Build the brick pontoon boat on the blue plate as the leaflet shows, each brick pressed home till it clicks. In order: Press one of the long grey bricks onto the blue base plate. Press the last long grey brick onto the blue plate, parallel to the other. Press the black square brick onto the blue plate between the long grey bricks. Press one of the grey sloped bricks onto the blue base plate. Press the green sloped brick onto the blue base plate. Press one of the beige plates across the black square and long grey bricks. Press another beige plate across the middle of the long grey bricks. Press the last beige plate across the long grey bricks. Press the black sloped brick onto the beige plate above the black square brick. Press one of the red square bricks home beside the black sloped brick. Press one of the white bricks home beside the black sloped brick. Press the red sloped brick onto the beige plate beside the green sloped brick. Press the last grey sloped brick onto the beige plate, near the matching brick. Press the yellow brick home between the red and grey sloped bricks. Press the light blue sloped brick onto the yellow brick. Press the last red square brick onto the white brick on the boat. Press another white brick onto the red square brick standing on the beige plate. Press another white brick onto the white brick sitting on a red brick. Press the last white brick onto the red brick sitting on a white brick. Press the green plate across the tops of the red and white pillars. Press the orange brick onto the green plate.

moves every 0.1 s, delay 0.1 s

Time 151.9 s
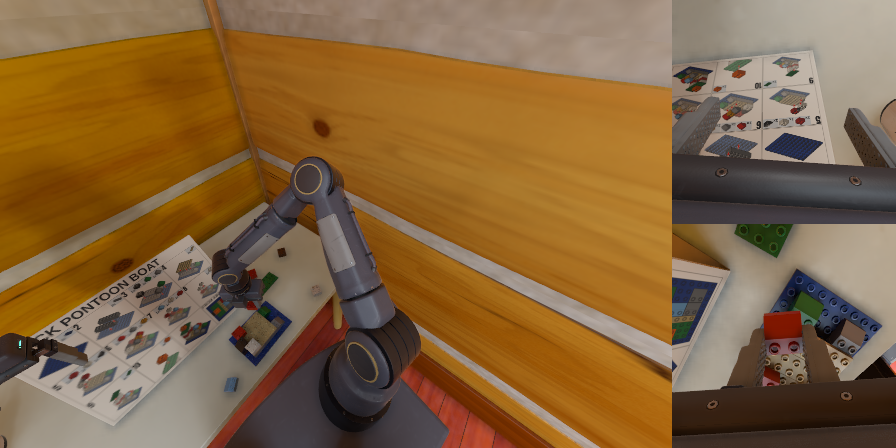C547 R433679326500600500600500502030e491572347 L365627267500600500426500433110e417538213

B507563418
B507560422
B507560422
B507560423
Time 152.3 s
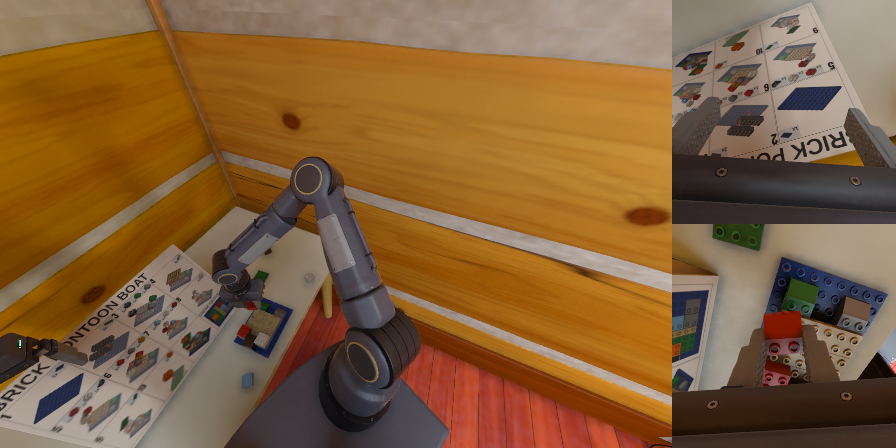C547 R433679326500600500600500502030e491572347 L365627267500600500426500433110e418538213

B506556429
B505551434
B505547438
B504541447
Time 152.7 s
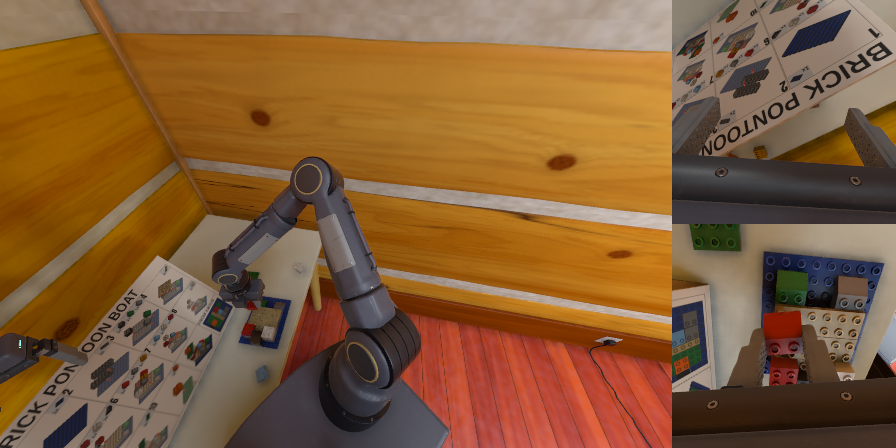C547 R433679326500600500600500502030e491572347 L365627267500600500426500433110e417538214

B503535455
B502528464
B501521473
B500513483
